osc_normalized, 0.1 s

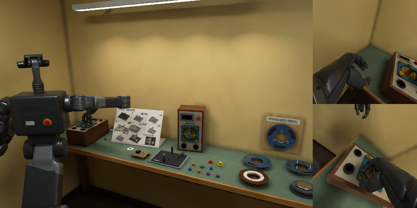R 420 -176 158, 0 0 -100, 49 87 0, 28, tips 15 26 124, 24 68 125, 6 68 126, -10 40 64, -21 39 58. L 403 130 221, 25 -66 -71, -94 -35 0, 29, tips 15 -25 124, 24 -68 125, 6 -69 126, -10 -40 66, -21 -39 60. Base. Camera -1505 -610 836, 96 -7 -26, -8 -100 -2

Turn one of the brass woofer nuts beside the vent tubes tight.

[0.000, 0.000, 0.000, 0.000, 0.000, 0.238, 0.42, 0.000, 0.000, 0.000, 0.000, 0.000, 0.000, 0.000, 0.000, 0.000, 0.000, 0.000, 0.000, 0.000, 0.000, 0.000, 0.002, 0.000, -0.001, 0.000, 0.000, 0.000, 0.39, 0.000, 0.000, 0.000, 0.000, 0.000, 0.000, 0.000, 0.000, 0.000, 0.000, 0.000, 0.000, 0.000, 0.000, 0.000, 0.000, 0.000, 0.000]
